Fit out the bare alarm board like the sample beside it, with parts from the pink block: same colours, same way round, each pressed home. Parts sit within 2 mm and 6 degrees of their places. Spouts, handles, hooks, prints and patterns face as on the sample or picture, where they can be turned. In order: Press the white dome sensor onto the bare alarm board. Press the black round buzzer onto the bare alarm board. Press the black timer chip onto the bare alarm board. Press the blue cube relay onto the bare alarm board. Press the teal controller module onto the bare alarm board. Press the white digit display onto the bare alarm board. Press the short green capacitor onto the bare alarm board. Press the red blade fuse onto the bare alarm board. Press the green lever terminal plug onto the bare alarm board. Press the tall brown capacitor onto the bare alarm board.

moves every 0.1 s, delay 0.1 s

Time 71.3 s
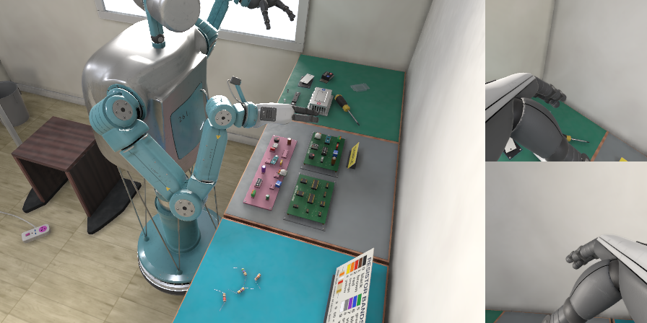C546 R539660453556557560582469453096t515488623i521606624m504606625e463706412 L535656587553557437422505438096t515512623i521394624m504394625e458695610

B508530522
B505520514
B502509507
hold
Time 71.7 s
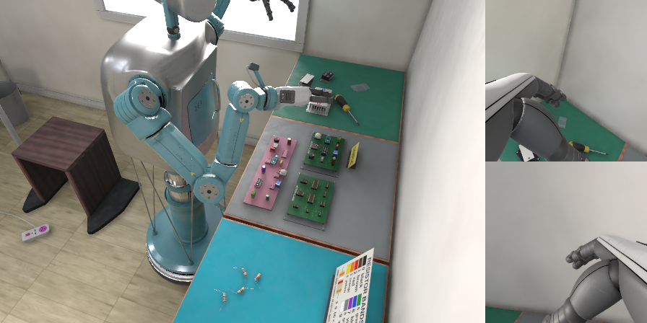C546 R549660470552557563585469458096t515488623i521606624m504606625e478706427 L537656603557557440425505434096t515512623i521394624m504394625e458695624

hold
hold
R501500501
hold
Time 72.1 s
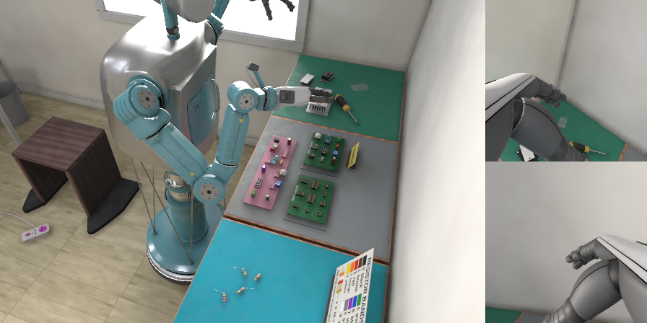C546 R548660469552557564585469458096t515488623i521606624m504606625e478706427 L537656602557557441425505434096t515512623i521394624m504394625e458695624

hold
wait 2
Ri501500500
Ri502500500m501500500
Ri502500500m502500500
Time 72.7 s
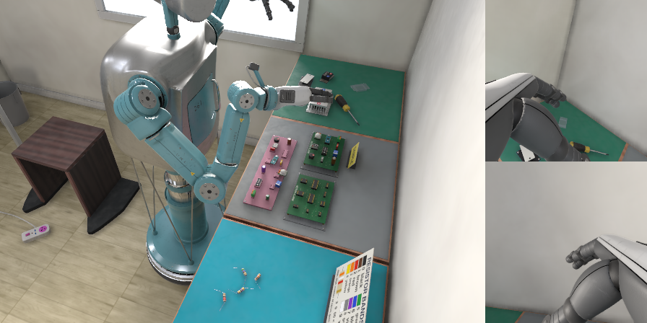C546 R549660469552557564585469458096t515488623i522605624m504606625e478706427 L537656603557557441425505434096t515512623i521394624m504394625e458695624

Rm502500500
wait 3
R500502500499499501500t500501500i500497501m500499500e499499495
R500505501498497501500t500506501i500490501m500493500e498497488
R499511502496492503500t500511501i500486501m500488500e495495480
